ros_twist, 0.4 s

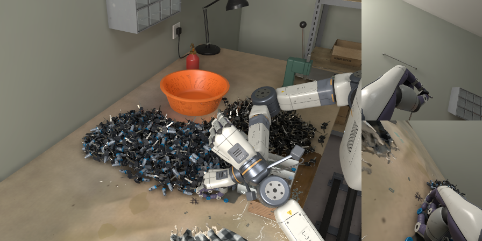R 542 74 1, 28 -14 -95, 94 25 24, 2, tips 18 35 106, 18 58 107, 7 44 69, -10 40 61, -21 40 55. L 500 212 421, 47 -88 5, -61 -36 -70, 0, tips 15 -38 124, 16 -52 125, 6 -45 63, -10 -43 56, -22 -42 50. Base. Camera 415 992 908, 20 -82 -54, -97 -24 1

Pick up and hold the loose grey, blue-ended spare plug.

right_twist: {linear: {x: -0.008, y: 0.026, z: 0.000}, angular: {x: 0.00, y: 0.00, z: 0.00}}
right_gripper: {position: 0.000}
right_thumb: {thumb_x: 0.000, thumb_y: 0.000, thumb_z: 0.000}
right_index: {index_x: 0.000, index_y: 0.000, index_z: 0.000}
right_middle: {middle_x: 0.000, middle_y: 0.000, middle_z: -0.003}
right_ring: {ring_x: 0.000, ring_y: 0.002, ring_z: -0.001}
right_little: {little_x: -0.001, little_y: 0.002, little_z: -0.004}
left_twist: {linear: {x: 0.000, y: 0.000, z: 0.000}, angular: {x: 0.00, y: 0.00, z: 0.00}}
left_gripper: {position: 0.000}
left_thumb: {thumb_x: 0.000, thumb_y: 0.000, thumb_z: 0.000}
left_index: {index_x: 0.000, index_y: 0.000, index_z: 0.000}
left_middle: {middle_x: 0.000, middle_y: 0.000, middle_z: 0.000}
left_ring: {ring_x: 0.000, ring_y: 0.000, ring_z: 0.000}
left_little: {little_x: 0.000, little_y: 0.000, little_z: 0.000}
cmd_vel: {linear: {x: 0.000, y: 0.000}, angular: {z: 0.000}}
